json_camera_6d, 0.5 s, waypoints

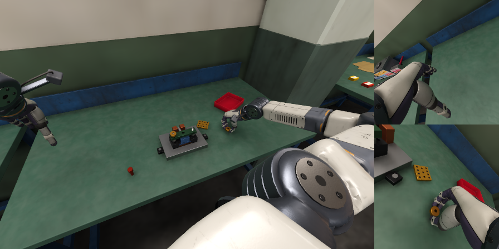R 214 21 801, 0 73 68, -50 -59 63, 20, tips 14 30 124, 24 65 125, 6 65 125, -10 43 56, -22 42 51. L -412 20 454, 0 73 68, 72 47 -51, 96, tips 15 12 123, 21 -106 124, 4 -106 125, -13 -107 122, -28 -104 102. Base. Head -46 43. Camera 577, 0 -73 -68
{"right": {"position": [0.214, 0.021, 0.801], "rotation": [-0.863, 0.346, -0.368, -0.505, -0.587, 0.633], "gripper": 0.020, "thumb": [0.014, 0.030, 0.124], "index": [0.024, 0.065, 0.125], "middle": [0.006, 0.065, 0.125], "ring": [-0.010, 0.043, 0.056], "little": [-0.022, 0.042, 0.051]}, "left": {"position": [-0.412, 0.020, 0.454], "rotation": [0.694, -0.492, 0.526, 0.720, 0.474, -0.507], "gripper": 0.096, "thumb": [0.015, 0.012, 0.123], "index": [0.021, -0.106, 0.124], "middle": [0.004, -0.106, 0.125], "ring": [-0.013, -0.107, 0.122], "little": [-0.028, -0.104, 0.102]}, "base": [0.000, 0.000, 0.000], "head": [-0.803, 0.752]}

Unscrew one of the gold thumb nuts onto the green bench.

{"right": {"position": [0.214, 0.022, 0.801], "rotation": [-0.863, 0.346, -0.368, -0.505, -0.585, 0.634], "gripper": 0.026, "thumb": [0.014, 0.026, 0.124], "index": [0.024, 0.070, 0.125], "middle": [0.006, 0.069, 0.125], "ring": [-0.010, 0.042, 0.056], "little": [-0.021, 0.041, 0.051]}, "left": {"position": [-0.412, 0.020, 0.454], "rotation": [0.694, -0.492, 0.526, 0.720, 0.473, -0.507], "gripper": 0.096, "thumb": [0.015, 0.012, 0.123], "index": [0.021, -0.106, 0.124], "middle": [0.004, -0.106, 0.125], "ring": [-0.013, -0.107, 0.122], "little": [-0.028, -0.104, 0.102]}, "base": [0.000, 0.000, 0.000], "head": [-0.803, 0.751]}
